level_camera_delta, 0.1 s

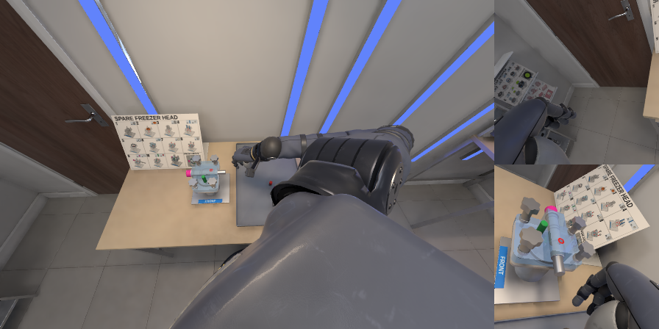R -22 597 373, -2 100 0, -85 -2 53, 17, tips 15 24 124, 15 69 125, 6 44 74, -10 40 66, -21 40 59. L -571 265 -161, 0 100 0, 74 0 -67, 96, tips 15 12 123, 21 -106 124, 4 -106 125, -13 -107 122, -28 -104 102. Base. Head -48 56. Camera 800, 0 83 55, 100 0 0

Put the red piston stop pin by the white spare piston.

R548523508500521500499t500500500i500500500m500500500r500500500l500500500 L500500500500500500500 B500500500
